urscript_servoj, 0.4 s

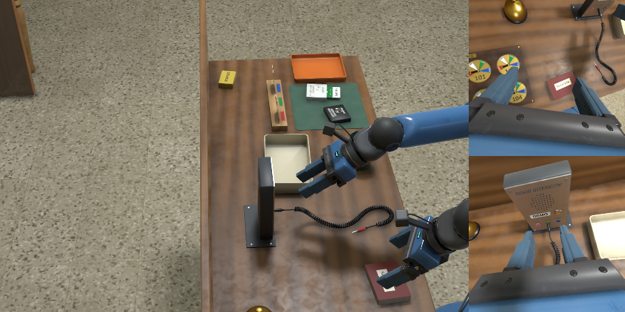R joints -8 0 95 -18 -46 -157, 603 -187 134, 78 -10 -62, -14 -99 0, 44. L joints -2 -3 115 22 -83 155, 506 121 184, 44 -38 -81, -53 -84 11, 94. Torso joints 781. Camera 965 1037 1293, -12 -75 -65, -98 17 -2
servoj([-0.1479, -0.0080, 1.6658, -0.3083, -0.8018, -2.7412]) # right
rq_move(136) # right
servoj([-0.0301, -0.0518, 2.0069, 0.3776, -1.4527, 2.7018]) # left
rq_move(0) # left
set_torso([0.781])

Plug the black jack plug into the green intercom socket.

halt
